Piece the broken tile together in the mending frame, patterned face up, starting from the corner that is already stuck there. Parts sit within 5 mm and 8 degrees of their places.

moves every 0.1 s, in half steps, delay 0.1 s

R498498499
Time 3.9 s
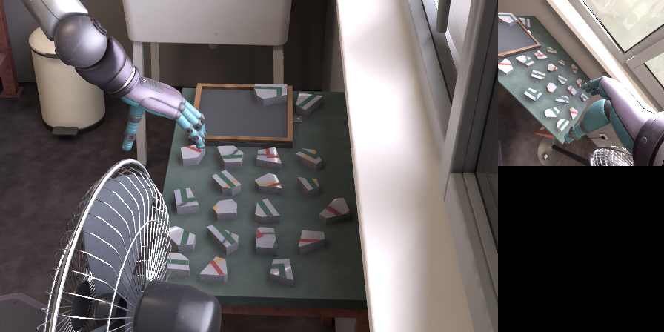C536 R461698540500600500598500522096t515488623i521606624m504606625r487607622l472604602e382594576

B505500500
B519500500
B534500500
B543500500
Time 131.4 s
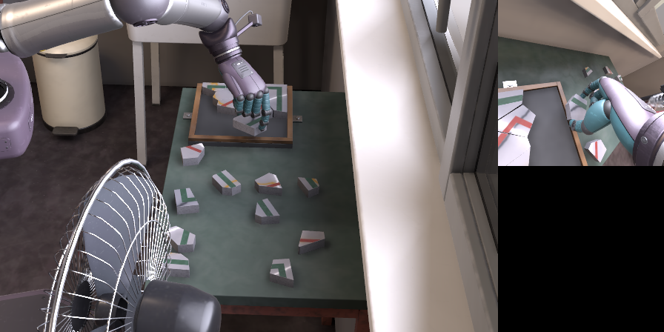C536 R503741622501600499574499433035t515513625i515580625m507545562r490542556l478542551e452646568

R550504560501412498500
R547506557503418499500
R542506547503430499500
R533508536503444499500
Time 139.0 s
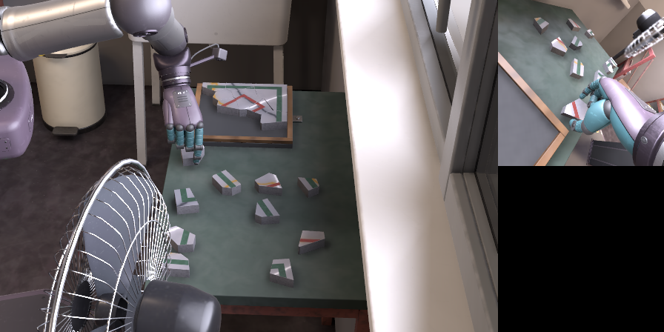C536 R470754608500600498526498404035t515512624i515581626m507543574r490540566l478539560e453650566

hold
hold
Rt500512500i500488500
R498500499t500505500i500496500l501500499
Rt500504500i500497500l501500500
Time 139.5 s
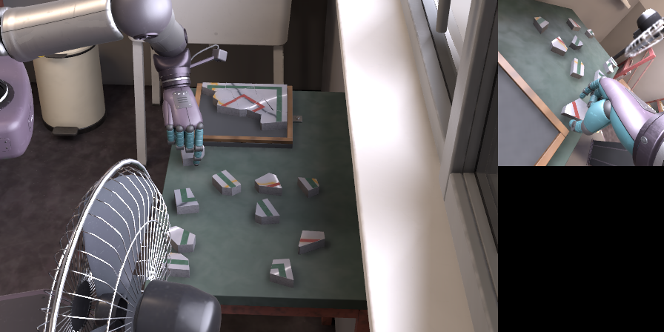C536 R470754608500600498526498404027t515517625i515576626m507543574r490540566l478539560e453650566

Rt500501499i500496499
Rt501509499i501488498m500500498r500500498l500500499
Rt501515498i502483497m500500497r500500497l500500497
Rt501517497i502483497m500500497r500500497l501500497
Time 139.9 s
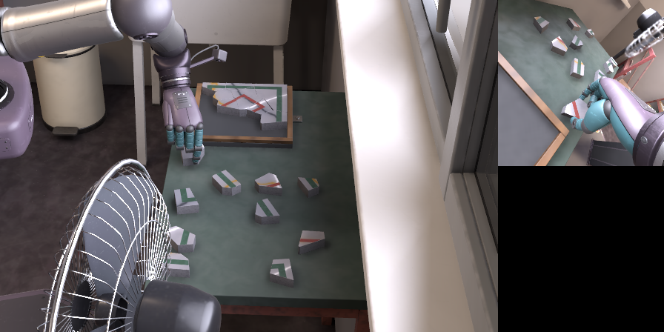C536 R470754608500600498526498404024t515519624i516573625m507543573r490540564l479539558e454650566

Rt501518496i502483496m500500497r500500497l501501497
Rm500500497r500500497
Rm500500497r500500497l500500498
R498494499m500500497r500500497l500500498
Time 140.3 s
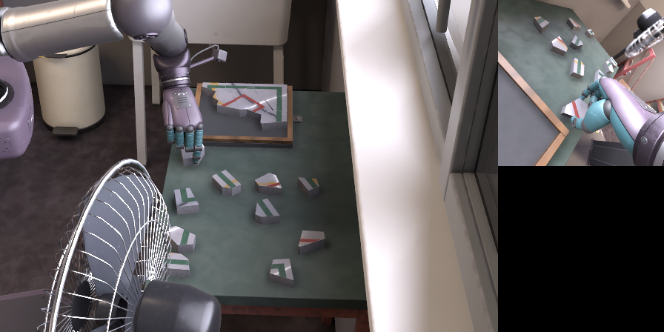C536 R470754608500600498526498404024t515519624i516573625m507544569r490540561l479540555e454650566

R498486499
R498474499i501483496m500500497r500501497l500501498
R501460498
R503450503500494500500m500500497l500501498
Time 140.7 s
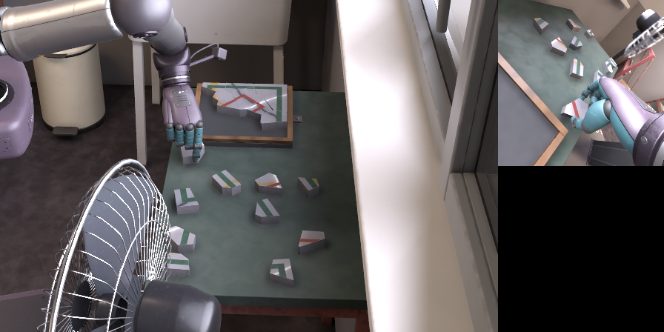C536 R470752609500600498526498404024t515519624i515572625m507544566r490541558l479540553e453648565

R510446507500486500500m500501498r499501499e485466489
R521452521500470500500
R533464534500452500500
R547478549500432500500m500501499r500501499l500501499e495482509
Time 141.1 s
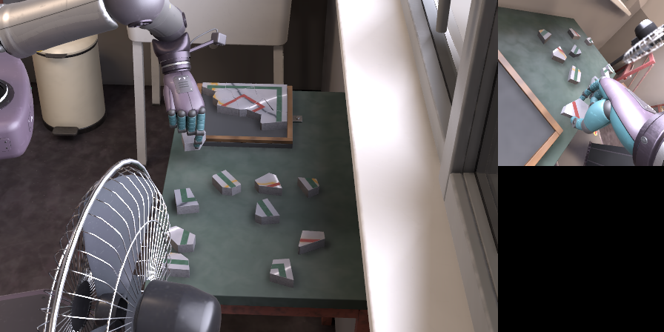C536 R472743610501600498536498407024t515519624i515572625m507544563r490542557l478541551e450642565

R559488559500418500500e497490510
R567496565500408500500e497494501
R571500569501402498500e497498495
R572502569501400498500e498502487
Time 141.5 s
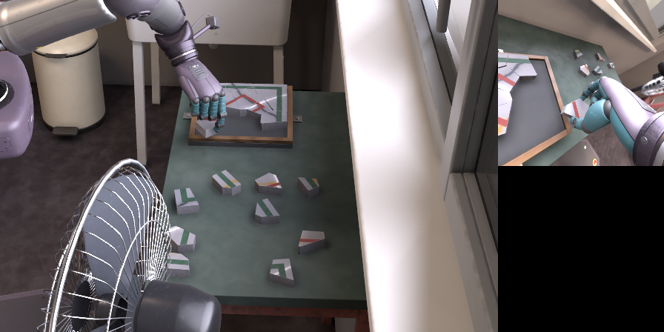C536 R483742622501600498579498439025t515519624i515572625m507545562r490542556l478542551e450641566

R569504568501404498500e500506481
R563506560501414498500e500512481
R551508550503428499500
R537508535503446499500
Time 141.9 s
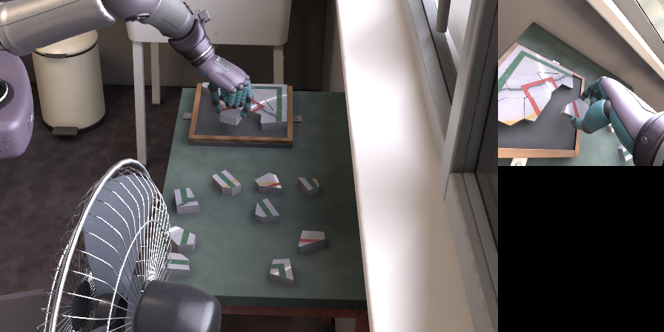C536 R494743633502600499599498486025t515519624i515572625m507545562r490542556l478542551e450642563

R523506520503466499500
R512504510
R503502503500494500500
R499500502500498500500
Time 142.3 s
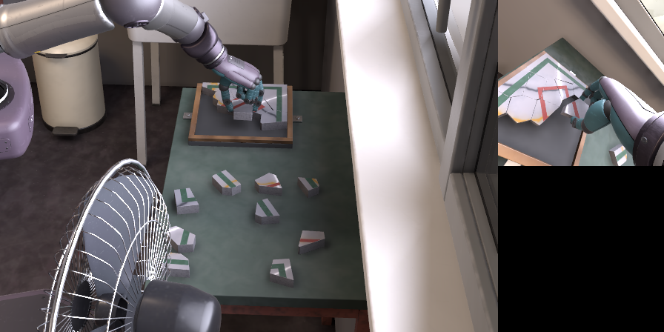C536 R497744636502600500600498501025t515519624i515572625m507545562r490542556l478542551e450643562

R498498499
hold
hold
hold
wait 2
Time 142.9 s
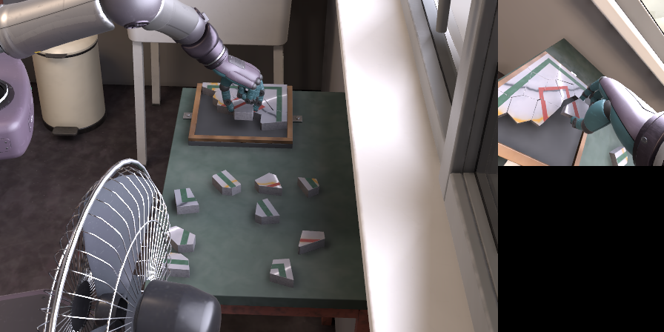C536 R497744636502600499600498501025t515519624i515572625m507545562r490542556l478542551e450643562

hold
R500502500500498500500
R499506502t500518496r500501500
R499510502501498498500
R498514499501498498500
R498516499
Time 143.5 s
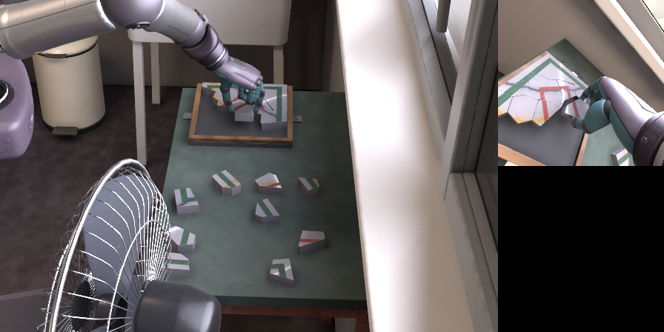C536 R498746636503600500600497503025t514519624i515572625m507545562r490543556l478542551e450644562

R499516497
R498516499
R498516499
R498514499
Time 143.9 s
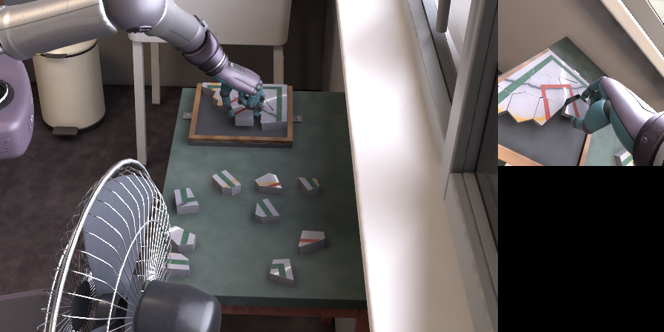C536 R498749636503600500600497503025t514519624i515572625m507545562r490543556l478542551e451646563

R498512499
R499508497
R499506497
hold
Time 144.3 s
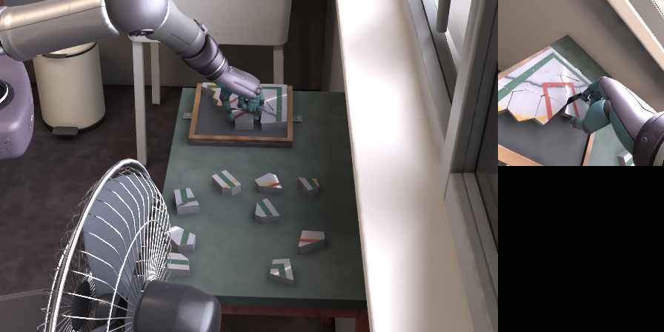C536 R498751636503600500600497503025t514519624i515572625m507545562r490543556l478542551e452648563

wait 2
Rt500509499i501491499
R498498499499500497500t500499500i500499500
R496496499500500487500t500498500i500502500
R494494498501500477500t500496500i500504500
